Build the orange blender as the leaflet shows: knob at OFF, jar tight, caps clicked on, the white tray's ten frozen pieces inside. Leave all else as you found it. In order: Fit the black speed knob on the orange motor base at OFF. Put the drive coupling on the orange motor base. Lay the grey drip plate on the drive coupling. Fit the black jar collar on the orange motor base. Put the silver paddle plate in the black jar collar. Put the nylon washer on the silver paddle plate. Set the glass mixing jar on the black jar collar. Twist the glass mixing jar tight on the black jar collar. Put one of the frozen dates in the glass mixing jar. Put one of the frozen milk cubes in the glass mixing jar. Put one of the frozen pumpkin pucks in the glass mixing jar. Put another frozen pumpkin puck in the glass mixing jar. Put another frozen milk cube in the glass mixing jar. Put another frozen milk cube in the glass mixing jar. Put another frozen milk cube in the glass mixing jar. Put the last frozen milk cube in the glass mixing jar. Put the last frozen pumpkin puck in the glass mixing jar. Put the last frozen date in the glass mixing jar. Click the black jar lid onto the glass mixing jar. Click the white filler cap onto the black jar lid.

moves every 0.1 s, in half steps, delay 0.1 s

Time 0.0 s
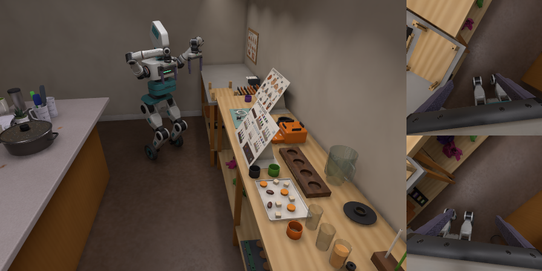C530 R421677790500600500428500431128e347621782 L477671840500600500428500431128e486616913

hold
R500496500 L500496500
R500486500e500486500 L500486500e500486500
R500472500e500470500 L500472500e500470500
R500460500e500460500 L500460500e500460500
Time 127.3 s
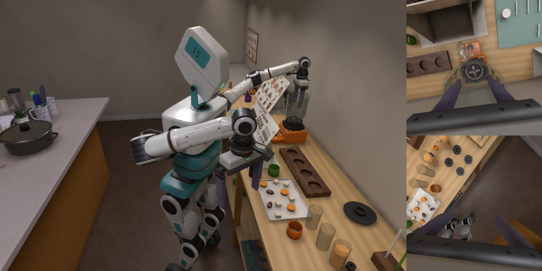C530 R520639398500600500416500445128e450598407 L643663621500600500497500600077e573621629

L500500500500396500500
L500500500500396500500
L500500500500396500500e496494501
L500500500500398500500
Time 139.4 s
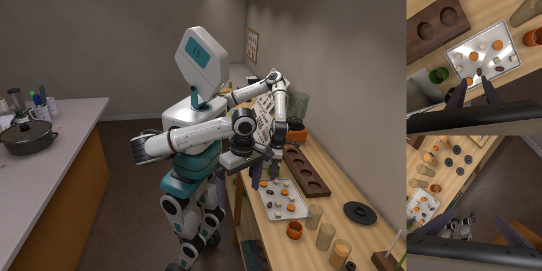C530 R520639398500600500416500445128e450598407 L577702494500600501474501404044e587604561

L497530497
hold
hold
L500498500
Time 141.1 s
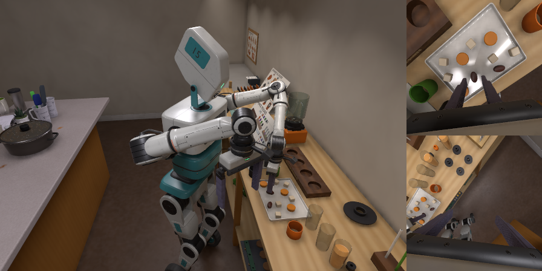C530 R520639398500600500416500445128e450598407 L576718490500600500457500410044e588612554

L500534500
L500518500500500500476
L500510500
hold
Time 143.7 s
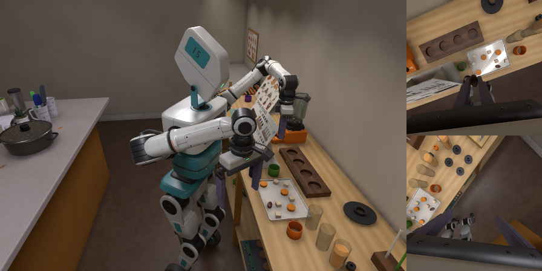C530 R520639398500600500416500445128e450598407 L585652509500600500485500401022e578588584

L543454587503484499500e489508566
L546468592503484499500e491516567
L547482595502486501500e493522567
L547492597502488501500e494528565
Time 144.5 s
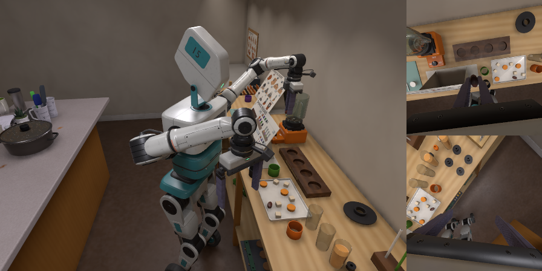C530 R520639398500600500416500445128e450598407 L606640551499600500508500400022e573597613

L548500598502488501500e490532539
L548500598502488501500
L548500598503488499500e490524530
L548500598503486499500e484510524
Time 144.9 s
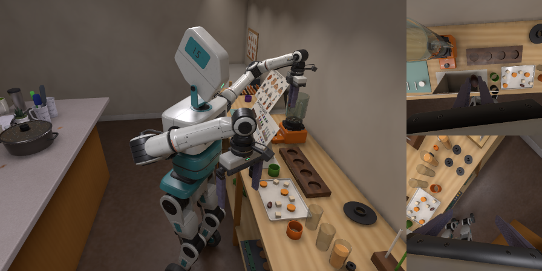C530 R520639398500600500416500445128e450598407 L616641573499600499517500401022e571605622

L548498598503486499500e481500519
L548500598503488499500e486498512
L550500598503488499500e490496505
L550500598503488499500e499496497
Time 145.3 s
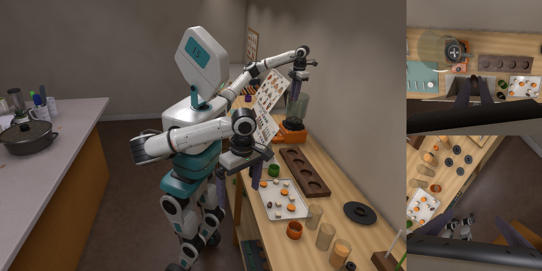C530 R520639398500600500416500445128e450598407 L625641592499600499526500403022e568606627

L551498596503486497500e505496491
L550506594503486497500e514502488
L541530576503490497500e517524499
L529558553503494499500e513548513
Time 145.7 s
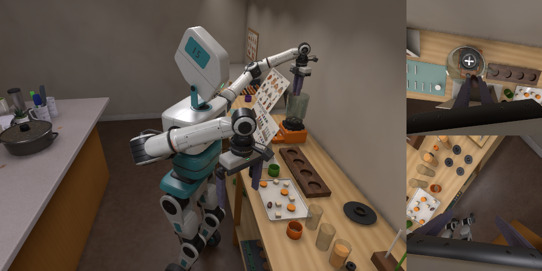C530 R520639398500600500416500445128e450598407 L636642615499600499536500407022e569606625

L517578526e505566525
L506588508e498570531
L502590501e490564530
L500586500500500500513
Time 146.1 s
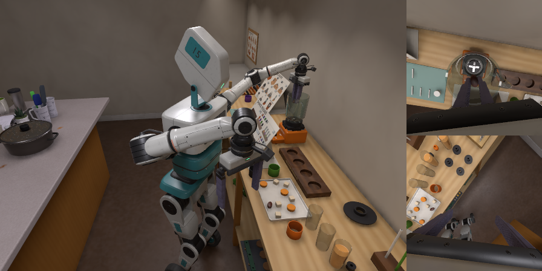C530 R520639398500600500416500445128e450598407 L639657620499600500538501407022e571619630

L501572498
L501556498498500499500
L500532500
hold
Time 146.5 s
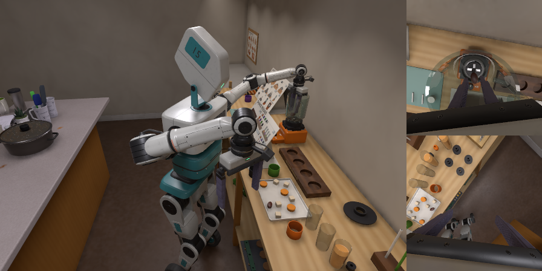C530 R520639398500600500416500445128e450598407 L639674620499600500538500407035e569628634

hold
hold
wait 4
L501500498
hold
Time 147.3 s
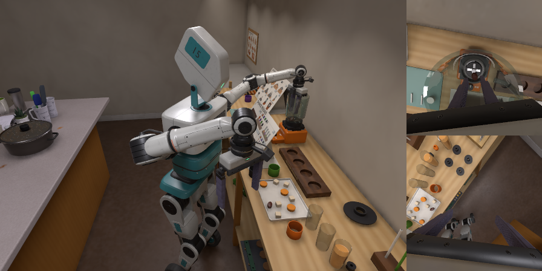C530 R520639398500600500416500445128e450598407 L639675620500600500538500407035e569629634

hold
hold
L500476500
L500448500
L501420498
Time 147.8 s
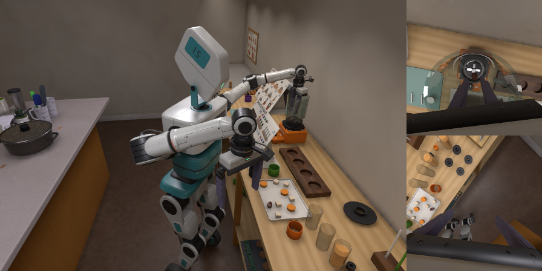C530 R520639398500600500416500445128e450598407 L639673620500600500538500407035e569628634

L501402498
L502396488e512432464
L502400475e508416456
L503410453502494501500e506418447
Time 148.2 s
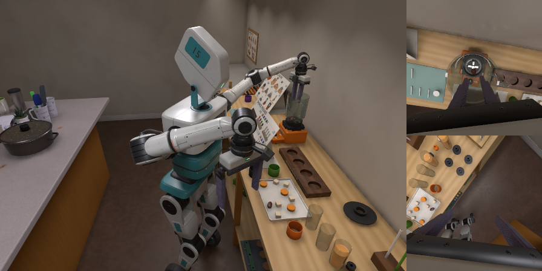C530 R520639398500600500416500445128e450598407 L640653619500600499538500407035e572617628

L505426432502490501503e508432444
R501500498 L507448414500488500500e511450445
L508466404500488500500
L503488398500486500500
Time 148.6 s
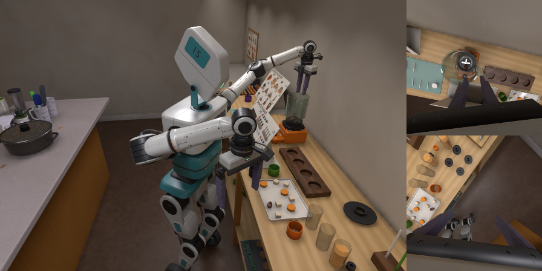C530 R520639398500600500416500445128e450598407 L640636605500600500543500410035e574602616

L500506397500486500500
L492528401498486499500
L488546408498486499500
L482562419498488499500e504510506
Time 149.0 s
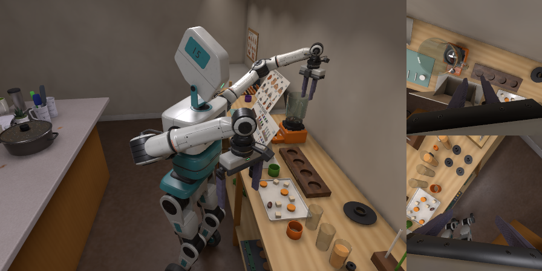C530 R520639398500600500416500445128e450598407 L640637582500600501553501415038e577599609

L480572424498488499500
L477574428498488499503e513526506
L477574428498488499500e517528499
L479574428497488501500
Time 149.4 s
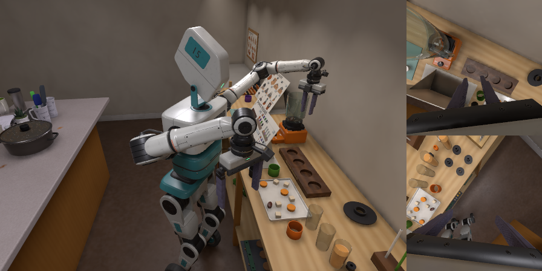C530 R520639398500600500416500445128e450598407 L637650567500600501560501420038e579603610

L480574426497488501504
L478574426498488499500
L477572428498488499500e524526476
L473570428498488499500e526528473
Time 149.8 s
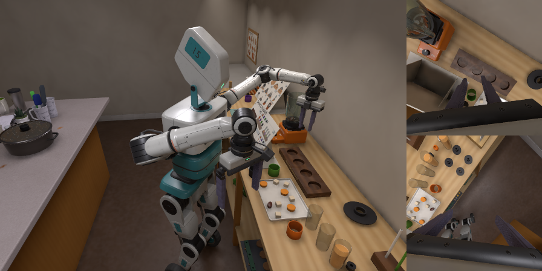C530 R520639398500600500416500445128e450598407 L631668549500600501568501426042e583606606

L467568426498488499500
L461564425498488499500
L457560423499488502500
L452556426499488502500
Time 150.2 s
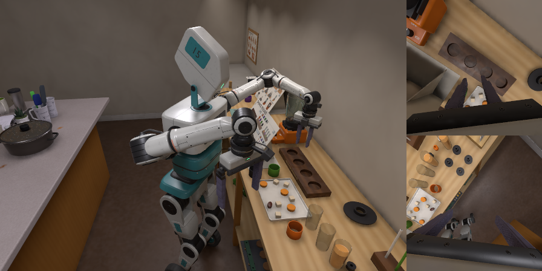C530 R520639398500600500416500445128e450598407 L624683533500600501574500433042e588610598

L448554427498488499500
L444550427498488499500e509498446
L442548427498488499500
L439548428498488499500
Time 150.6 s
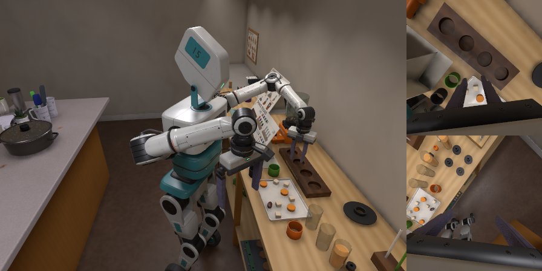C530 R520639398500600500416500445128e450598407 L614694518500600501579501439042e591611586

L444548434500488500500
L464546455
L484544478497498501500
L495528496
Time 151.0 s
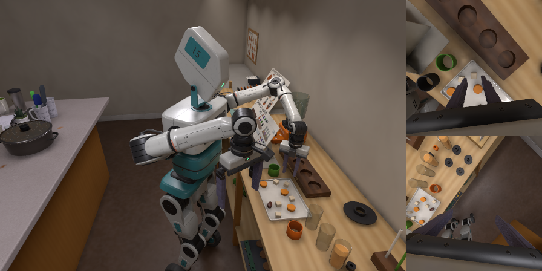C530 R520639398500600500416500445128e450598407 L602706503500600501585501447042e592613572

hold
L502500501
hold
hold
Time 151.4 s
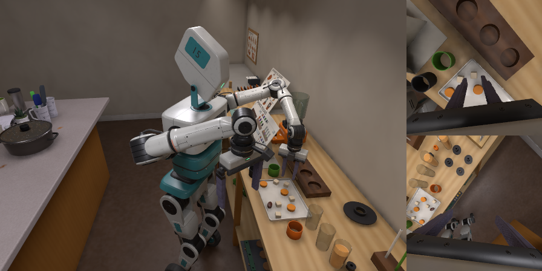C530 R520639398500600500416500445128e450598407 L601710502500600500585500447042e593615572

hold
hold
L500510500500506500500
L497522501500512500500
L497538501501516498500
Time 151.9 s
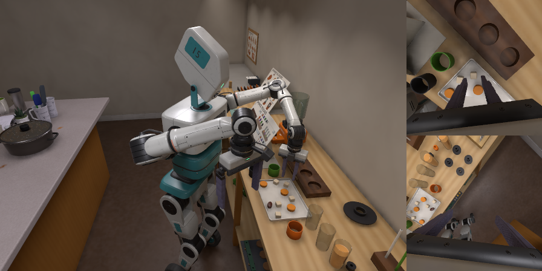C530 R520639398500600500416500445128e450598407 L601711502499600500583500444042e593616572

L500550500501518498500e504518487
L500550500500512500500
L500540500
L500528500
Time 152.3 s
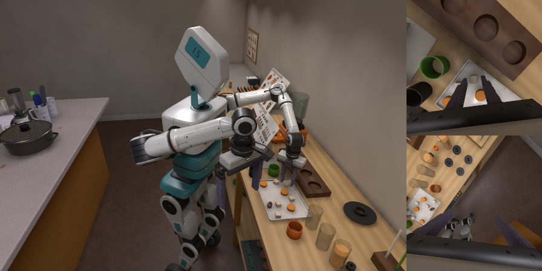C530 R520639398500600500416500445128e450598407 L601721502500600500577500436042e594620569

L500518500500500500479
L500510500
L500504500
hold
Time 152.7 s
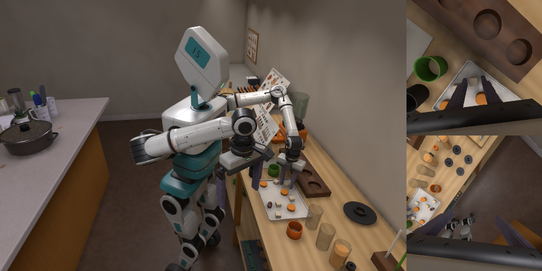C530 R520639398500600500416500445128e450598407 L601725502500600500577500436042e595622568

hold
hold
L500500500500500500494
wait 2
L501476503500500500507
L506454506
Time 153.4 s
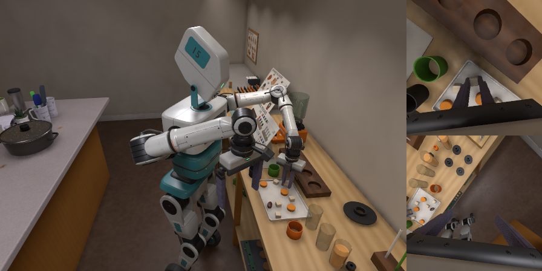C530 R520639398500600500416500445128e450598407 L601725502500600500577500436024e595622568

L524442529
L544442552
L556446566
L559452571e490484564
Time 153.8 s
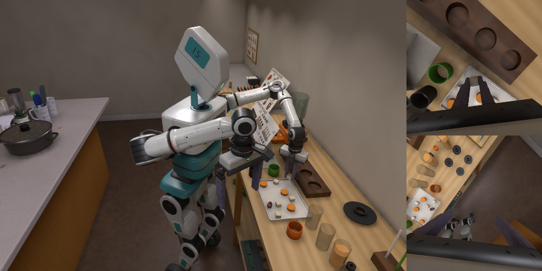C530 R520639398500600500416500445128e450598407 L606713508500600500577500436024e594618577

L559452571e487484559
L556448568e489498560
L551444569e489508560
L547440570
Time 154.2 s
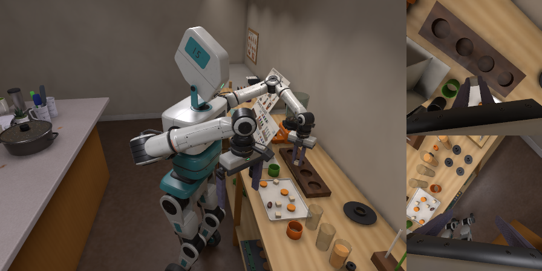C530 R520639398500600500416500445128e450598407 L619702524500600500577500436024e591616591

L541432568
L536428566
L530424564
L524422562
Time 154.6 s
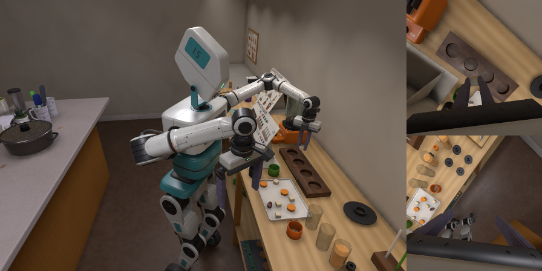C530 R520639398500600500416500445128e450598407 L628687539500600500577500436024e588615603

L520420561
L518418561e483480522
L518418561e482476515
L520418561e484476510
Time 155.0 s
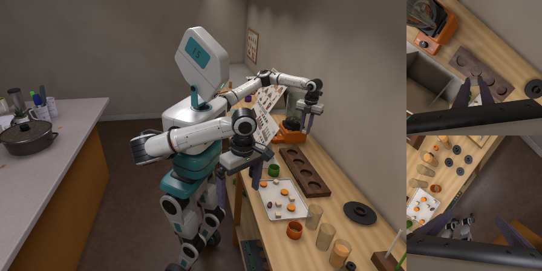C530 R520639398500600500416500445128e450598407 L633670552500600499577500436024e584612609

L520418561e486474504
L518418561e488472498
L518418561
L518420561
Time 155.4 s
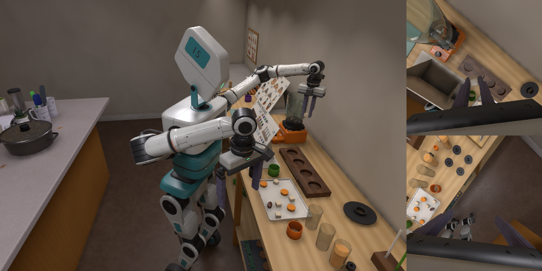C530 R520639398500600500416500445128e450598407 L637651566500600499577500436024e581607611

L519424565
L517430571e488464479
L513450584e480462489
L509470595e479474506
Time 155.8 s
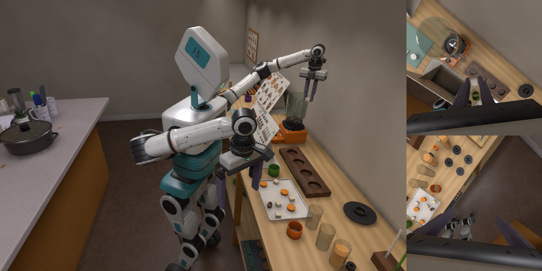C530 R520639398500600500416500445128e450598407 L640636578500600499577500436024e579600607

L504498600e483498528
L498524598
L495546593
L496558585e489552560
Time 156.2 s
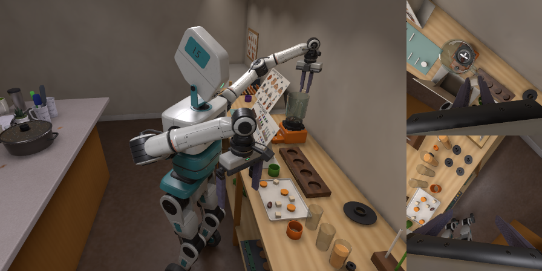C530 R520639398500600500416500445128e450598407 L641633602500600500577500436024e575599613

L496570566e494566557
L498578546e492568550
L498582527e493564542
L498582514
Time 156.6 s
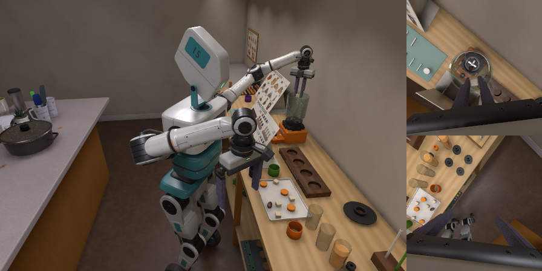C530 R520639398500600500416500445128e450598407 L640646616500600500577500436024e573612625

L500584506
L502584501500500500513
L501572498
L498552499
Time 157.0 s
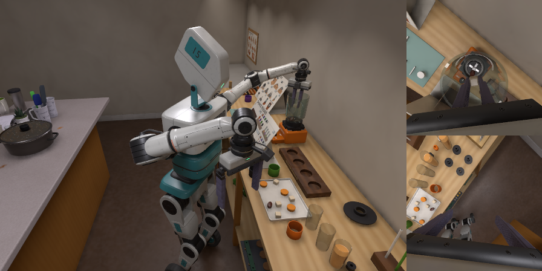C530 R520639398500600500416500445128e450598407 L640667619500600501577501436024e571624632

L498528499
hold
L500500500
hold
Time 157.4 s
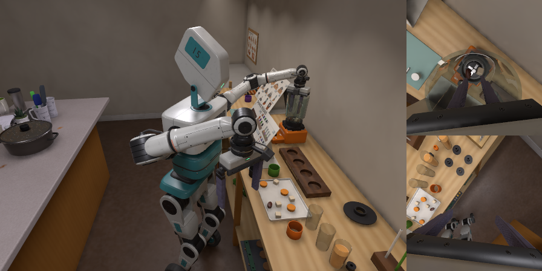C530 R520639398500600500416500445128e450598407 L640674618500600501577500436037e570627633

hold
hold
L500474500
L500446500
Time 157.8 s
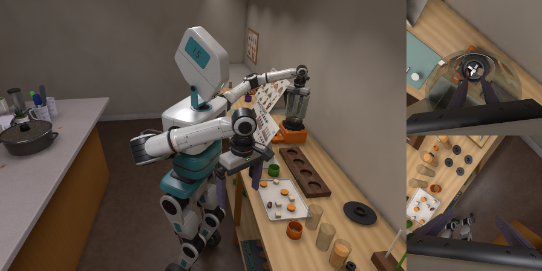C530 R520639398500600500416500445128e450598407 L640674618500600500577500436037e570627633

L501420498
L501402498
L499394491e512434464
L494398479500500500503e500420462
